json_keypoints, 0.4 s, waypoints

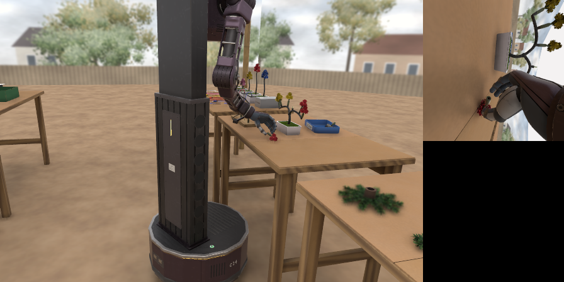R 238 -223 752, -7 -74 -67, 99 -12 3, 34, tips 12 16 104, 18 63 105, 3 62 105, -11 63 102, -23 65 92. Base. Camera -895 -1064 1119, 65 71 -29, 74 -67 2
{"arm": {"points": [245.8, -133.9, 831.6, 210.7, -219.6, 750.6, 264.5, -226.3, 752.5], "thumb": [12.5, 15.7, 104.2], "index": [17.6, 62.6, 105.4], "middle": [3.1, 62.4, 105.4], "ring": [-10.6, 63.1, 102.2], "little": [-23.4, 64.7, 91.9]}, "base": [0.0, 0.0, 0.000]}

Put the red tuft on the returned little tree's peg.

{"arm": {"points": [244.8, -136.0, 860.5, 210.0, -218.9, 776.3, 265.4, -224.9, 777.7], "thumb": [12.5, 15.0, 104.3], "index": [17.6, 63.5, 105.6], "middle": [3.1, 63.4, 105.3], "ring": [-10.6, 63.5, 102.3], "little": [-23.4, 65.7, 91.9]}}
